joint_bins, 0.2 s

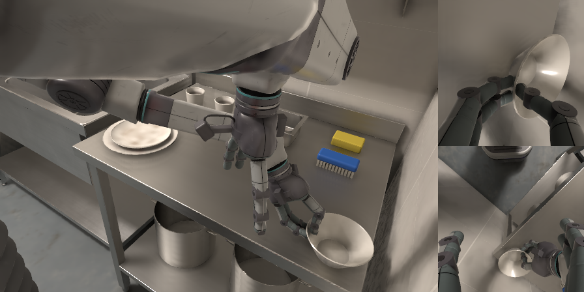R joints 104 8 -122 64 -63 70 137, 567 8 235, 0 0 -100, 0 100 0, 126, tips 0 -75 146, 12 74 147, -12 74 147. L joints 52 4 -35 29 -128 46 -39, 746 53 46, 45 -38 -81, 62 -52 59, 0, tips 0 13 144, 12 -2 145, -12 -2 145. Torso joints 420. Camera 430 -330 560, 21 80 -56, 97 -22 5

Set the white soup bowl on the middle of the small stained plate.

128 128 128 128 128 128 128 255 128 128 128 128 128 128 128 128 128 120 135 128 147 131 127 131 0 128 127 128 128 128 128 128 128 128 128
